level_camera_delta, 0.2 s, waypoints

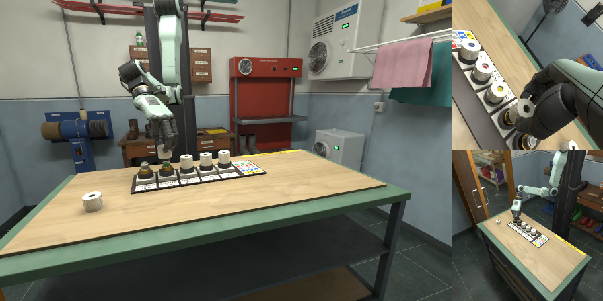R -206 168 675, 0 100 0, 71 0 -70, 33, tips 20 30 148, 31 82 150, 8 83 150, -14 52 67. Base. Camera 300, 0 27 96, 100 2 0

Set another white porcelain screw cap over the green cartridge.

R501513500500500500485t501517495i499492498m500491497r500499501 B500500500
